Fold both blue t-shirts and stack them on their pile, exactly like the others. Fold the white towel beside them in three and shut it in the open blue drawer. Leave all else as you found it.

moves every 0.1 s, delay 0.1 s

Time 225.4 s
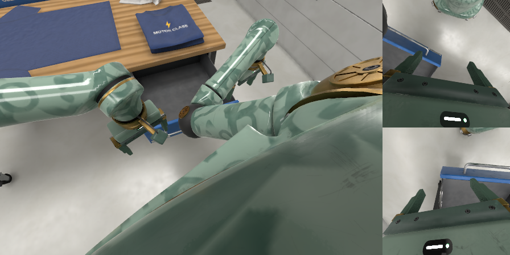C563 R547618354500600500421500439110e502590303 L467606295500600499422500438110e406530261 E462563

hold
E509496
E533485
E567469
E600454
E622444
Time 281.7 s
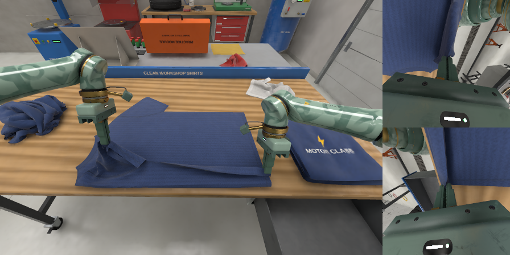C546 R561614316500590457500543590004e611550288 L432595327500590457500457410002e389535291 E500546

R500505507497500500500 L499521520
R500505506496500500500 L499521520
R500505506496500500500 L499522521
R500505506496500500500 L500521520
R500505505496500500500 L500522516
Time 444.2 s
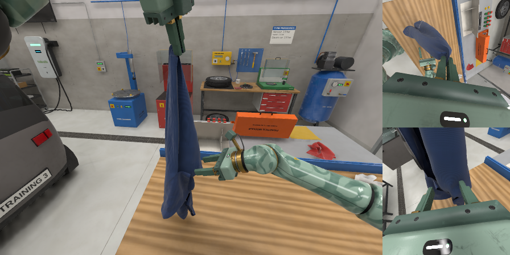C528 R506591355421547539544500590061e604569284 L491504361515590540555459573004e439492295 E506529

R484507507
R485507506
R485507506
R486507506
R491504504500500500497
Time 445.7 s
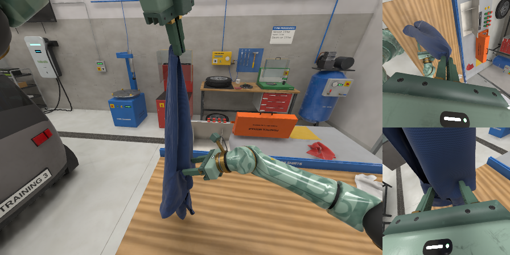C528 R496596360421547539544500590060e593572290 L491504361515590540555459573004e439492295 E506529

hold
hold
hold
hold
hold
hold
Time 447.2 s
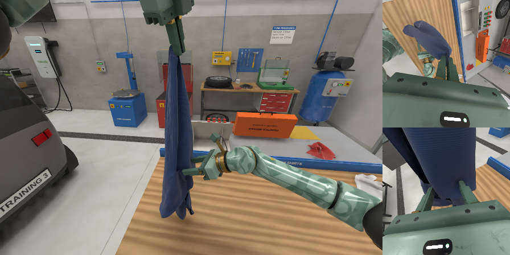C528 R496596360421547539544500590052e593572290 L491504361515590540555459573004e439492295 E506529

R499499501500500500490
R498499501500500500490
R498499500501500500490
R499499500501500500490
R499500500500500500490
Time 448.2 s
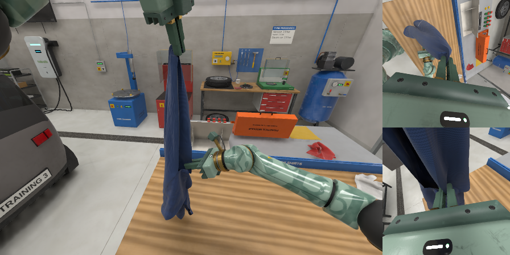C528 R495595361421547539544500590006e592572291 L491504361515590540555459573004e439492295 E506529

hold
hold
R500500499500500500490
hold
hold
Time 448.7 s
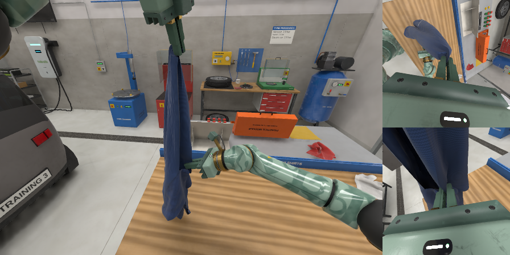C528 R495595361421547539544500590005e591572291 L491504361515590540555459573004e439492295 E506529

hold
hold
R500499500
hold
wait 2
R506498498500501499500
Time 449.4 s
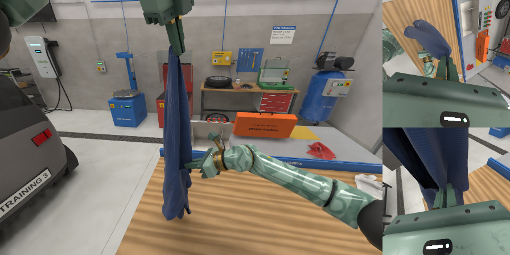C528 R495595361421547539544500590005e591572291 L491504361515590540555459573004e439492295 E506529

R513496496499503499500
R518494495499504499500
R521493494499504498500
R523493493499504498500
R525492493499504498500
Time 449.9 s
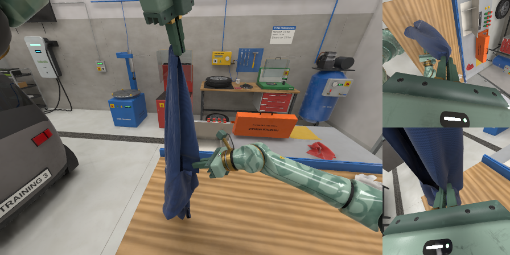C528 R503593359424549543549500587005e598569288 L491504361515590540555459572004e439492295 E506529

R527491493499505498500
R528491493498505498500
R528491493498505497500
R528491493498505497500
R527492493499506498500
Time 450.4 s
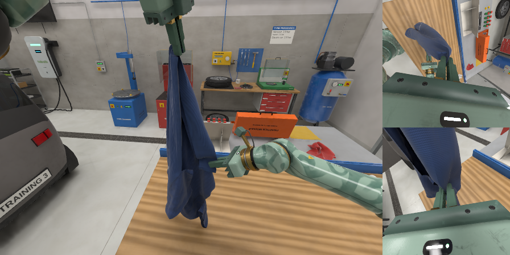C528 R520588355431554549558500581005e611564280 L491504361515590540555459572004e439492295 E506529

R526492493499505498500
R524493493499504498500
R522493494499504498500
R519494496499504499500
R515495496499503499500
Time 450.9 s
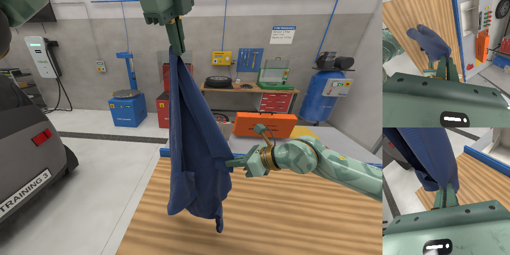C528 R531585352437557553564499577005e618561274 L491504361515590540555459573004e439492295 E506529

R508497497499502499500
R502499499
hold
hold
hold
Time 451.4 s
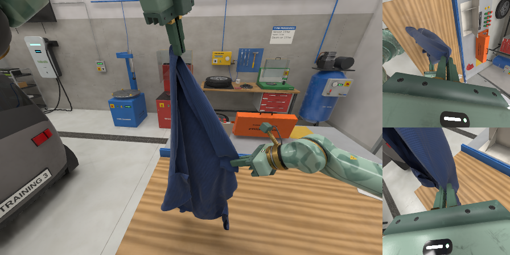C528 R534584352439558554566500575005e620559272 L491505361515590540555459573004e439492295 E506529

hold
hold
hold
hold
hold
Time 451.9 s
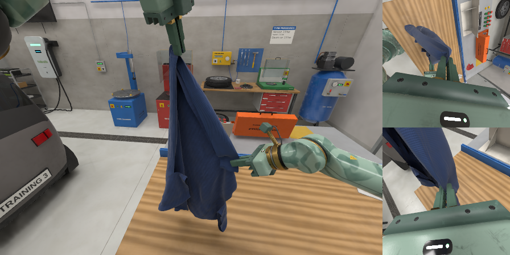C528 R534584352439558554566500575005e620559272 L491504361515590540555459573004e439492295 E506529

hold
hold
hold
hold
hold
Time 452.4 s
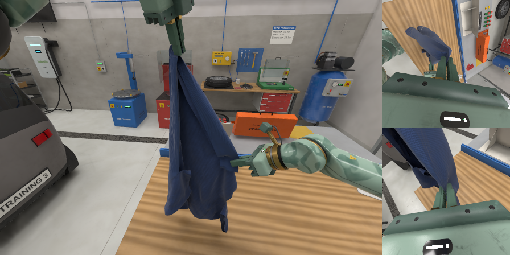C528 R534584352439558554566500575005e620559272 L491504361515590540555459573004e439492295 E506529

hold
hold
hold
hold
hold
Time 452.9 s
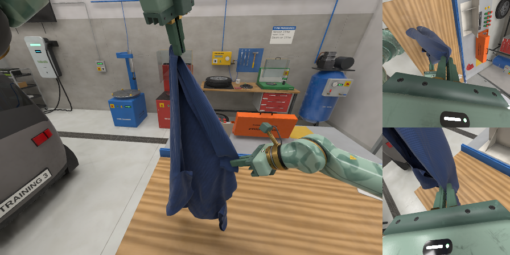C528 R534584352439558554566500575005e620559272 L491504361515590540555459573004e439492295 E506529

hold
hold
hold
hold
hold
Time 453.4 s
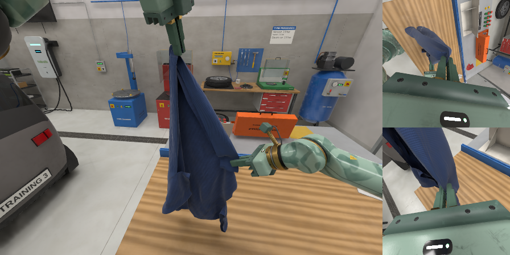C528 R534584352439558554566500575005e620559272 L491504361515590540555459573004e439492295 E506529

hold
hold
hold
hold
hold
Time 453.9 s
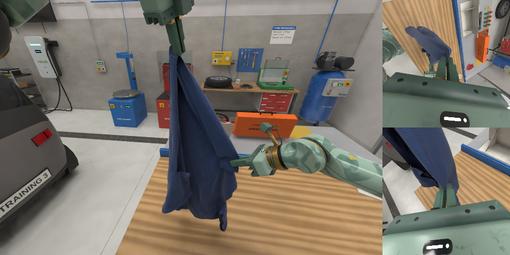C528 R534584352439558554566500575005e620559272 L491504361515590540555459573004e439492295 E506529

R501497499 L499499500500501501500
R506485500499501499500 L494499500501506503500
R512472502499502499500e505481499 L489499500502511506500
R514465502499503498500 L487500500502514507500
R514465502499503498500 L486500500502514507500
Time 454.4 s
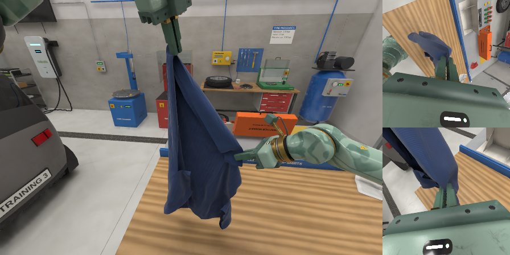C528 R538576352440559554567500574005e621555272 L488504362514591540566461565004e438491295 E506529

R514464502498502499500 L487499500502514508500
R514465502498502499500 L487499500502515508500
R514465502499502498500 L488500501503515508500
R514465502499503498500 L487500501503515508500
R514465502498503498500 L486499500502514507500
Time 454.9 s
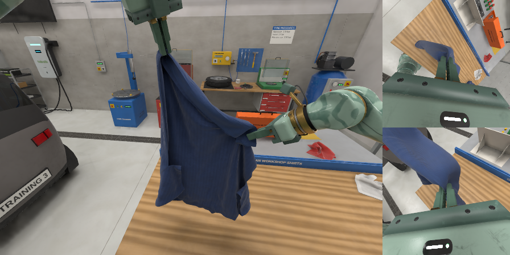C528 R545557353444562555570500571005e622545271 L482505362512591540585470542004e433491294 E506529

R513465502498502498500 L487499500502514507500
R511463502 L488500500502513507500
R508461501499501499500 L488500500502511507500
R507461501499501498500 L489499499502510507500
R507461501499500498500 L488499499502510507500
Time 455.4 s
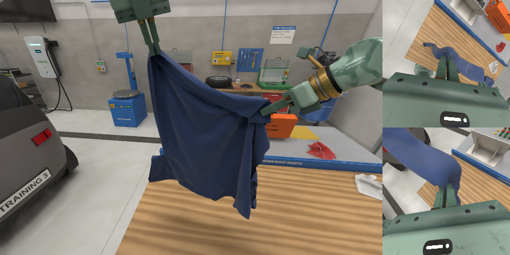C528 R551537354448566554572500569005e620535273 L475505363510591540596481520004e428491293 E506529

R506461500499500498500 L488499499501510507500
R506461500499501498500 L488499500501510507500
R507461501498501499500 L488499500501510507500
R507460501498500499500 L488500499502510507500
R507460500499500498500 L488500499502510507500
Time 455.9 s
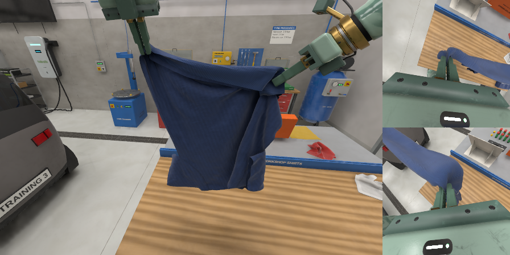C528 R555516354450569552572501569005e615522275 L469504363506591541600493500004e425490292 E506529

R506463500 L489499499501509507500
R504477500500501499500 L493499499500506504500
R502492500
hold
hold
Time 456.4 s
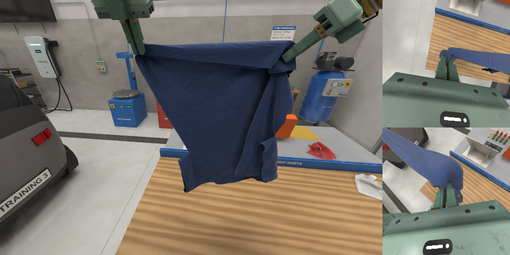C528 R557504354451571551572500569005e609512277 L465504363504591541599500489004e423490291 E506529

hold
hold
hold
hold
hold
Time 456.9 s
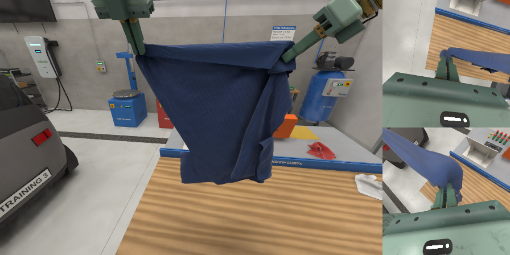C528 R557504354451571551572500569005e609512276 L465504363504591541599500489004e423490291 E506529

hold
hold
L499499498
hold
hold
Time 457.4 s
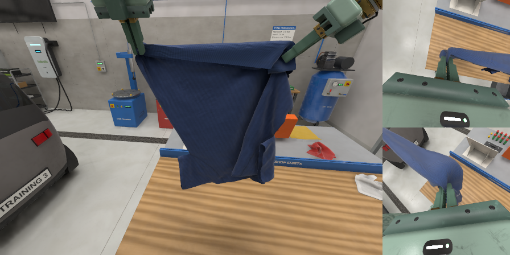C528 R557504354451571551572500569005e609512276 L465504363504591541599500490004e423489291 E506529

hold
hold
hold
hold
hold
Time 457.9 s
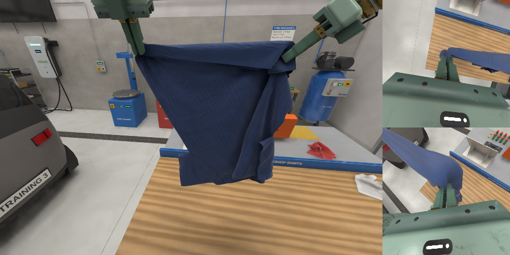C528 R557504354451571551572500569005e609512276 L465504363504591541599500490004e423489290 E506529

hold
hold
hold
hold
hold
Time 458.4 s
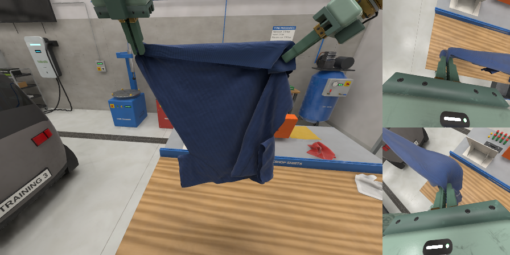C528 R557504354451571551572500569005e609512276 L465504363504591541599500490004e423489290 E506529

hold
hold
hold
hold
hold
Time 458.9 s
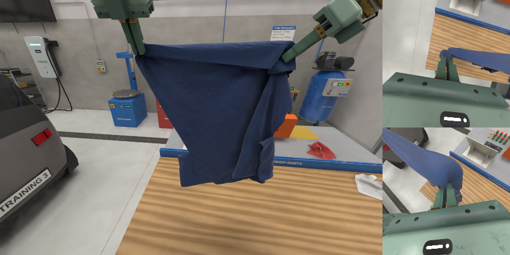C528 R557504354451571551572500569005e609512276 L465504363504591541599500490004e423489290 E506529

hold
hold
hold
hold
hold
hold
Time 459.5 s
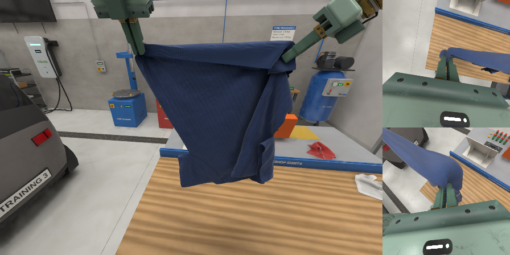C528 R557504354451571551572500569005e609512276 L465504363504591541599500490004e423489290 E506529

hold
hold
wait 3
R500500498499498498500 L500501499
R501501498498496495500
R501502498498495494500 L499502498
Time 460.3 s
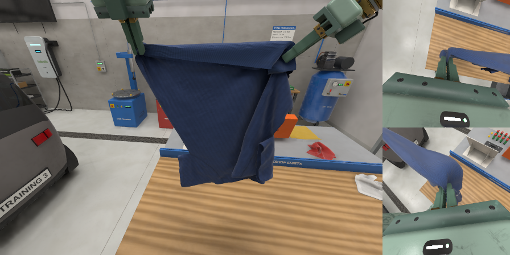C528 R557505354452571550572499570005e608512277 L465505363504591541599500490004e422490291 E506529

R501502498498494493500 L499502498
R501502497498494492500 L500502498499500501500
R501502497498493491500 L500502498
R502502497497492490500 L500503497499500500500
R502503497497492489500 L499503497499501500500
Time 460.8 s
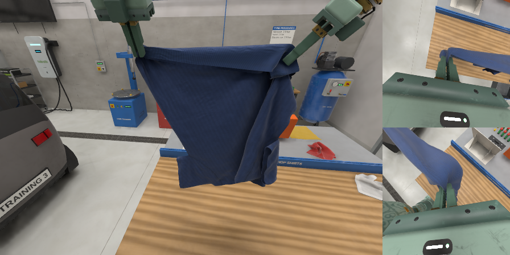C528 R558506353457580542562493578005e603507278 L465506362504591540599501490004e422490291 E506529

R501503497497491488500 L499503498499501500500
R502504496497491488500 L499504497499500500500
R503503496497491488500 L500504497499500500500
R503503497497490488500 L500503497498500500500
R502502497496490488500 L500503497
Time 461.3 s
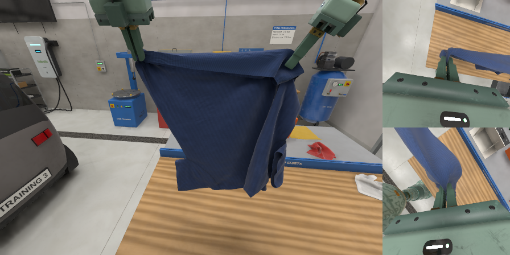C528 R559509352470590530547486587005e595501279 L465508361504592539599500489004e420491291 E506529

R502502497496491489500 L500503498499500501500
R502502497497491489500 L499503498
R503502497497491489500 L500503497499501500500
R503502497497492489500 L500503497499501500500
R502502497497492490500 L500503498499500500500
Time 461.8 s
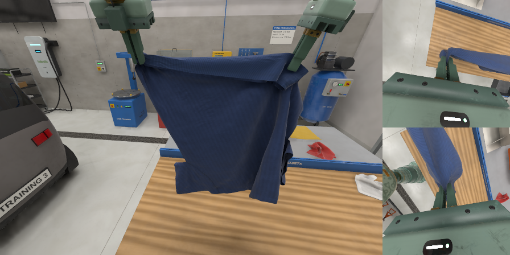C528 R561510351485597520528485595005e584496281 L465510360504593536599500489004e420491291 E506529

R502502497498493491500 L499502498
R502501498498494492500 L500502498499500500500
R502501498498494493500 L500501498
R502501498498495495500 L500501498499500501500
R501500499499497497500
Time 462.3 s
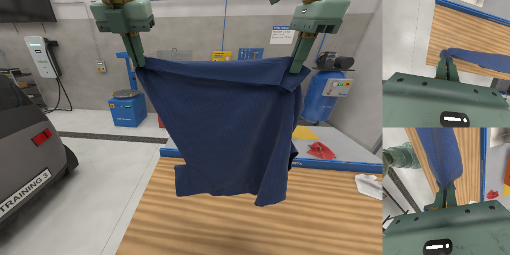C528 R562512350499599514514486598005e578493282 L465512359504594535599500489004e419491291 E506529

L500500499
hold
hold
hold
hold
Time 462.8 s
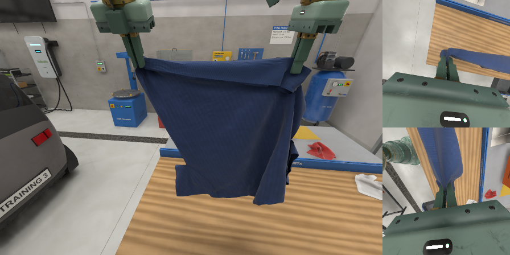C528 R562512350501599513511487599005e576493282 L465512359503594534599500489004e419491291 E506529

hold
hold
hold
hold
hold
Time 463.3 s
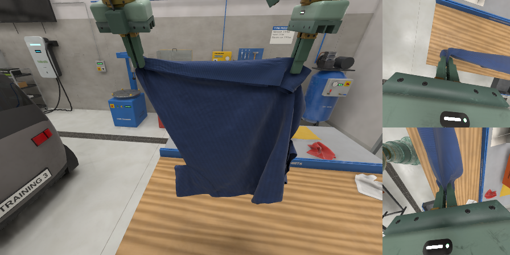C528 R562512350501599513511487599005e576493282 L465512359503594534599500489004e419491291 E506529

hold
hold
hold
hold
hold
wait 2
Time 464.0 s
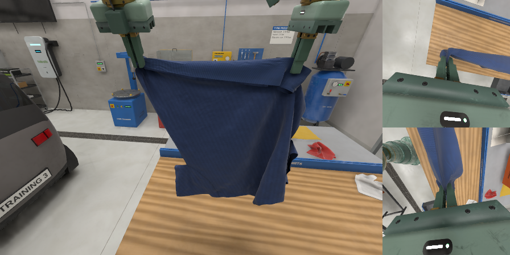C528 R562512350501599513511487598005e576493282 L465512359503594534599500489004e419491291 E506529

hold
hold
R501506499 L499499499
R503512498500499500500 L498499499
R504515498
